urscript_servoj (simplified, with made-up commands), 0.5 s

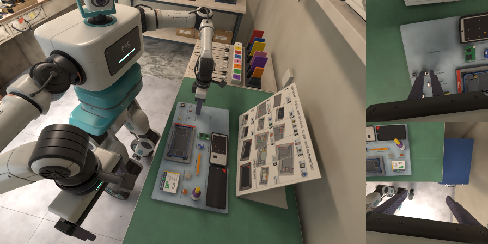R joints 45 84 -20 114 -83 115 -151, 338 -434 1014, 0 0 -100, 0 -100 0, 128. L joints 90 38 -103 110 -94 78 -96, 413 143 832, 0 0 -100, 19 -98 0, 20. Torso joints 333. Base. Camera 530 -505 1505, -18 62 -77, 93 35 6
right: servoj([0.7869, 1.4590, -0.3408, 1.9920, -1.4542, 2.0122, -2.6330])
right: rq_move(0)
left: servoj([1.5740, 0.6627, -1.7948, 1.9241, -1.6491, 1.3613, -1.6815])
left: rq_move(215)
set_torso([0.333])
set_base([0.000, 0.000, 0.0000])

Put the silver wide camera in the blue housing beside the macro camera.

right: servoj([0.7864, 1.4601, -0.3406, 1.9923, -1.4537, 2.0114, -2.6332])
left: servoj([1.5807, 0.6642, -1.7897, 1.9262, -1.6413, 1.3683, -1.6825])
left: rq_move(239)
set_base([0.000, 0.000, -0.0001])
